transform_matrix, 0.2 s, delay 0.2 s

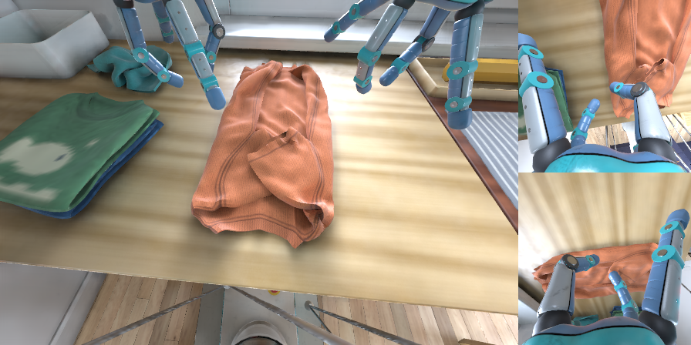R 369 -144 115, 0 7 -100, -48 88 6, 25, tips 0 -19 123, 93 0 111, 0 19 123, -96 0 108. L 387 87 115, -1 -7 -100, 50 -86 5, 25, tips 0 19 123, 96 0 108, 0 -19 123, -96 0 109. Base. Head 0 56. Camera 148 0 239, 56 0 -83, 0 -100 0
right matrix: -0.877 -0.480 0.003 0.369 -0.478 0.875 0.073 -0.144 -0.038 0.063 -0.997 0.115; gripper: 0.025; thumb: 0.000 -0.019 0.123; index: 0.093 0.000 0.111; middle: 0.000 0.019 0.123; ring: -0.096 0.000 0.108
left matrix: 0.866 0.501 -0.008 0.387 0.499 -0.864 -0.067 0.087 -0.040 0.054 -0.998 0.115; gripper: 0.025; thumb: 0.000 0.019 0.123; index: 0.096 0.000 0.108; middle: 0.000 -0.019 0.123; ring: -0.096 0.000 0.109
base: 0.000 0.000 0.000
head: 0.002 0.979

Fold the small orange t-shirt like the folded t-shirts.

right matrix: -0.949 -0.314 0.001 0.399 -0.313 0.948 0.057 -0.133 -0.019 0.054 -0.998 0.101; gripper: 0.023; index: 0.096 0.000 0.109; middle: 0.000 0.018 0.123; ring: -0.096 0.000 0.109
left matrix: 0.866 0.500 -0.008 0.387 0.498 -0.864 -0.067 0.087 -0.041 0.054 -0.998 0.115
